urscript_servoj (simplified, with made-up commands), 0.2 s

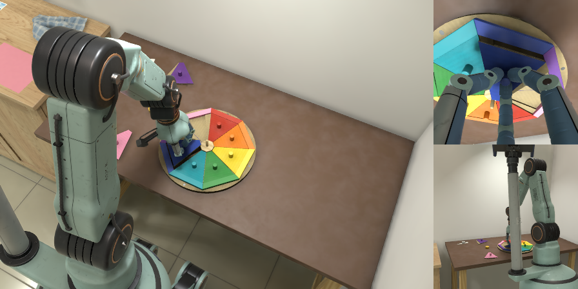R joints -8 3 137 -16 25 -10, 312 19 54, 9 -9 -99, 85 53 3, 8, tips 0 -12 146, 10 6 146, -11 6 146. Torso joints 187. Base. Camera -188 -351 1025, 48 24 -84, 45 -89 0
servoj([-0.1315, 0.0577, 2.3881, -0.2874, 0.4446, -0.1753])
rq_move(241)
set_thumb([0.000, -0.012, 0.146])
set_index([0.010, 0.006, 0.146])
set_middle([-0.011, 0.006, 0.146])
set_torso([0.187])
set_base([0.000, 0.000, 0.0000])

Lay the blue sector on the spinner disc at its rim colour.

servoj([-0.1444, 0.0798, 2.3781, -0.3285, 0.4572, -0.1277])
rq_move(255)
set_thumb([0.000, -0.004, 0.143])
set_index([0.001, 0.001, 0.141])
set_middle([-0.001, 0.001, 0.141])
